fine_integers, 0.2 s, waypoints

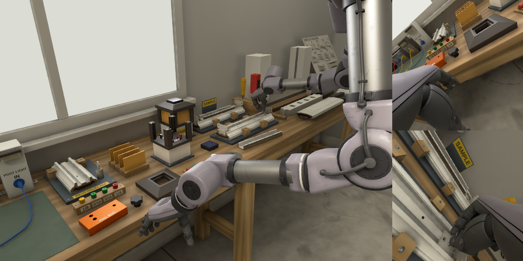R 433 -526 821, -14 -36 -92, 96 -28 -4, 1, tips 15 39 124, 21 55 125, 5 55 125, -11 40 61, -27 38 56. L 356 355 745, 0 0 -100, -100 0 0, 96, tips 15 12 123, 26 -105 124, 5 -106 125, -16 -106 122, -40 -102 103. Base. Camera -19 795 1264, 50 -78 -37, -85 -53 -4
43275,-52648,82118,23071,17468,-4906,132,1487,3860,12424,2112,5489,12508,500,5495,12525,-1141,4006,6113,-2717,3790,5582,35626,35547,74513,-22214,22203,12,9600,1501,1197,12309,2592,-10541,12444,500,-10617,12530,-1612,-10633,12168,-3972,-10201,10319,0,0,0

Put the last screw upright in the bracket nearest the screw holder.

43277,-52644,80916,23110,17440,-4863,0,1503,4242,12308,2113,5328,12475,500,5280,12439,-1135,4009,6104,-2699,3735,5644,35635,35520,74512,-22213,22207,-2,9600,1500,1194,12310,2592,-10540,12445,500,-10616,12531,-1611,-10632,12168,-3972,-10201,10319,-3,-13,4
